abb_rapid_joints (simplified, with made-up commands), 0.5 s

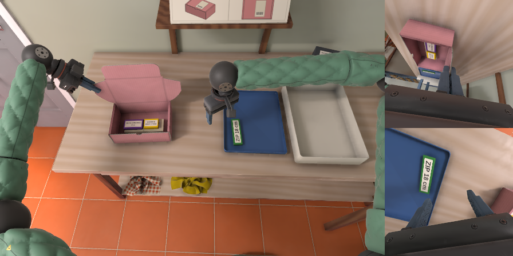R joints 108 38 -97 112 104 -89 63, 688 -77 120, 0 0 -100, -17 98 0, 76. L joints 96 43 -85 62 130 -96 -82, 936 323 167, -20 -61 -76, 95 -30 0, 2. Torso joints 453. Base. Camera 245 154 856, 50 -14 -86, -33 -94 -3
T_ROB_R: MoveAbsJ [107.9,38.0,-96.6,112.3,104.1,-88.6,63.3], v10, fine, tool0;
T_ROB_R: g_MoveTo 76.0;
T_ROB_L: MoveAbsJ [96.1,42.7,-85.2,62.4,130.0,-95.9,-82.1], v10, fine, tool0;
T_ROB_L: g_MoveTo 1.9;
Set_torso [452.6];
Set_base [0.0,0.0,0.0];

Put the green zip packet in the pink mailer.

T_ROB_R: MoveAbsJ [110.1,44.1,-98.5,116.9,104.7,-88.5,83.5], v150, fine, tool0;
T_ROB_L: MoveAbsJ [96.2,42.6,-85.2,62.2,130.0,-96.0,-82.1], v10, fine, tool0;
T_ROB_L: g_MoveTo 0.0;
Set_torso [449.9];
